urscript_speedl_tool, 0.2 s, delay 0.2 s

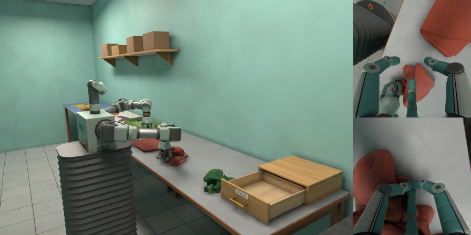R -100 671 1775, 0 100 0, -88 0 48, 0, tips 0 -7 142, 8 3 142, -6 2 142. L -237 527 1960, 0 100 0, -3 0 100, 60, tips 0 38 146, 33 -19 147, -33 -19 147. Base. Camera 691, 0 20 98, 100 3 0

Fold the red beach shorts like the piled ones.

speedl(in_tool([0.009, 0.000, -0.057, 0.00, 0.00, 0.00]), a=5) # right
rq_move(208) # right
set_thumb([0.000, 0.000, 0.000]) # right
set_index([0.000, 0.000, 0.000]) # right
set_middle([0.000, 0.000, 0.000]) # right
speedl(in_tool([0.000, 0.000, 0.000, 0.00, 0.00, 0.00]), a=5) # left
rq_move(148) # left
set_thumb([0.000, 0.000, 0.000]) # left
set_index([0.000, 0.000, 0.000]) # left
set_middle([0.000, 0.000, 0.000]) # left
set_base([0.000, 0.000, 0.00])
